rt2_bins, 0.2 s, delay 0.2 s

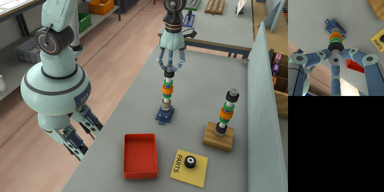R 477 17 268, 1 0 -100, 25 -97 0, 24, tips 0 -20 146, 17 10 147, -18 9 147. Base. Camera 621 -718 745, -25 72 -65, 94 33 1

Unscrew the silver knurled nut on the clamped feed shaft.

0 128 128 128 126 128 209 237 128 128 128 128 128 128 128 128 128 128 128 128
